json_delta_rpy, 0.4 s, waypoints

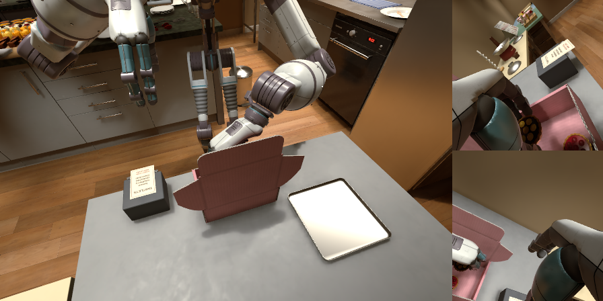R 674 -165 390, 0 0 -100, 100 0 0, 119, tips 21 -14 152, 30 130 154, 6 130 155. L 750 -21 125, 20 -9 -98, -35 92 -16, 50, tips 22 -22 153, 30 -91 154, 6 -92 154. Base. Camera 1130 -43 610, -69 5 -72, 13 99 -6

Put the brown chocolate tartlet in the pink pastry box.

{"right": {"position": {"x": 0.0, "y": -0.3, "z": -0.2}}, "left": {"position": {"x": 3.9, "y": -1.7, "z": -23.9}, "rotation": {"roll": -0.1, "pitch": -0.1, "yaw": 0.0}, "grip": 0.29, "thumb": {"thumb_x": 0.9, "thumb_y": -4.0, "thumb_z": 0.0}, "index": {"index_x": -0.2, "index_y": 2.1, "index_z": -0.7}, "middle": {"middle_x": -0.8, "middle_y": 1.0, "middle_z": 0.0}}, "base": {"forward": 0.0, "left": -0.1, "turn_left": 0.0}}
